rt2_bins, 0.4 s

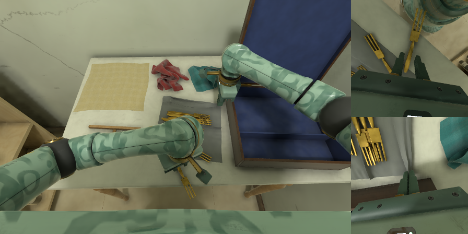R 536 -176 31, -1 0 -100, 100 0 -1, 2. L 286 -12 37, 0 0 -100, -44 90 0, 26. Base. Head 0 58. Camera 133 0 565, 53 0 -85, 0 -100 0

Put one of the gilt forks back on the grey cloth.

0 128 128 128 128 128 128 247 127 128 114 128 128 128 195 128 128 128 128 128
